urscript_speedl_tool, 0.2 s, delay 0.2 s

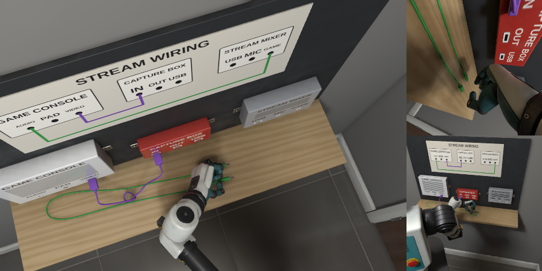R 50 1131 217, 71 68 18, -25 0 97, 10, tips 17 29 106, 17 65 108, 6 44 74, -10 40 67, -22 39 59. Base. Camera 2037, 0 96 29, 100 0 0

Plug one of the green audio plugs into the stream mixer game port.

speedl(in_tool([0.001, -0.002, 0.000, 0.00, 0.00, 0.00]), a=5)
rq_move(228)
set_thumb([0.000, 0.000, 0.000])
set_index([0.000, 0.000, 0.000])
set_middle([0.000, 0.000, 0.000])
set_ring([0.000, 0.000, 0.000])
set_little([0.000, 0.000, 0.000])
set_base([0.000, 0.000, 0.00])
